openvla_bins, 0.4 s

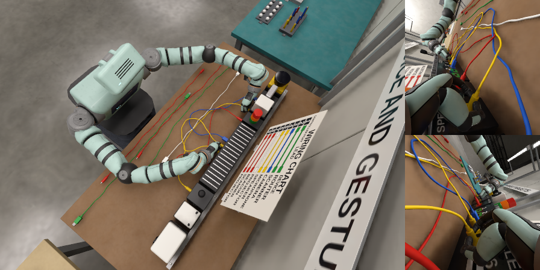R 72 81 1035, 37 30 88, 55 -84 6, 3, tips 17 28 89, 16 51 92, 5 38 53. L 239 -133 1130, 22 56 80, 63 -71 32, 4, tips 18 -28 89, 16 -50 92, 6 -38 53. Base. Camera 1025, 6 -37 -93

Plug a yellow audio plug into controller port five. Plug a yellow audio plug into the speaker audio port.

105 121 102 126 131 140 29 127 124 128 127 133 128 128 127 130 119 101 110 128 122 112 33 126 131 129 127 123 128 128 130 133 128 128 128
